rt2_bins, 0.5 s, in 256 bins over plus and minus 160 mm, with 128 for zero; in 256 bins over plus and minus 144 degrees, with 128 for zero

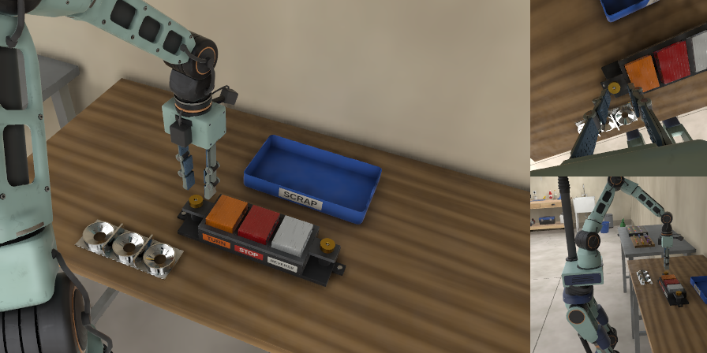R 480 43 976, -1 -1 -100, -14 -99 1, 38. Base. Camera -139 -317 1660, 69 25 -68, 38 -93 4

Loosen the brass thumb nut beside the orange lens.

0 128 135 94 128 128 128 185 128 128 128
